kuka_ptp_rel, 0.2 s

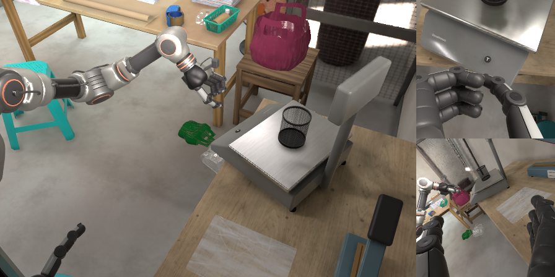R joints 26 27 -22 125 -111 54 -81, 492 -17 1142, 44 88 -16, 78 -47 -41, 126, tips 0 -75 145, 23 74 147, 0 74 147, -23 74 147. L joints 3 53 36 96 -115 86 -111, 533 607 1052, 67 -7 -74, -12 -99 -1, 0, tips 0 0 145, 23 -11 108, 0 -11 108, -23 -11 108. Torso joints 727. Camera 784 -243 1786, -22 67 -71, 95 32 0

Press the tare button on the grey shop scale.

R: PTP_REL {A1 0.07, A2 -0.03, A3 0.00, A4 0.07, A5 -0.08, A6 0.08, A7 0.13}
L: PTP_REL {A1 3.36, A2 0.82, A3 -6.35, A4 -3.96, A5 -1.45, A6 -0.84, A7 0.13}
